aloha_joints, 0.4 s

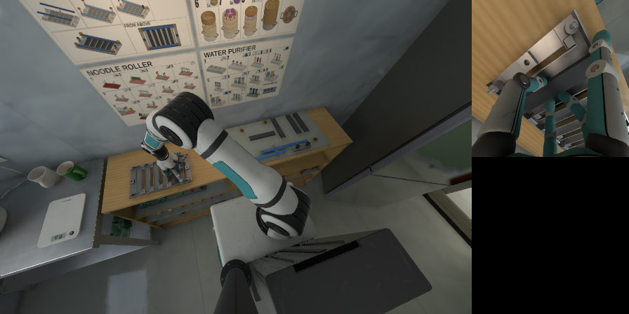R joints -43 49 92 -4 41 -44, 486 378 827, 0 -6 -100, 1 100 -6, 29, tips 0 -23 147, 98 -32 141, 13 17 146, -13 18 146, -98 -32 141. Torso joints 701. Base. Camera 7 169 1631, 49 -15 -86, -30 -96 0
[-0.743, 0.858, 1.602, -0.064, 0.722, -0.772, 0.18, 0.000, -0.023, 0.147, 0.098, -0.032, 0.141, 0.013, 0.017, 0.146, -0.013, 0.018, 0.146, -0.098, -0.032, 0.141, 0.701, 0.000, 0.000, 0.000]

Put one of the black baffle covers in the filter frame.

[-0.744, 0.860, 1.598, -0.063, 0.724, -0.770, 0.20, 0.000, -0.024, 0.147, 0.099, -0.032, 0.141, 0.014, 0.019, 0.146, -0.014, 0.019, 0.146, -0.099, -0.032, 0.141, 0.701, 0.000, 0.000, 0.000]
